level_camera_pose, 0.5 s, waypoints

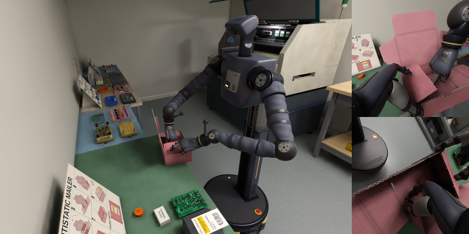R -80 728 1065, -37 89 26, 48 42 -77, 16, tips 24 45 122, 22 61 122, 1 90 118, -10 40 67, -21 39 61. L 3 668 913, -34 83 45, 94 27 22, 96, tips 16 11 122, 23 -95 127, 7 -107 125, -10 -41 66, -21 -39 59. Base. Camera 1613, -2 45 89, 100 5 0
R480682516463589526548542423016t500500500i500500500m500500500r500500500l500500500 L501667478466583545594527522096t500500500i500500500m500500500r500500500l500500500 B500500500

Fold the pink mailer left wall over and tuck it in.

R480684517463589528549544424001t497513494i500493498m502507502 L500669480482597518598515514094t500497500i501501500m499502501l500499500
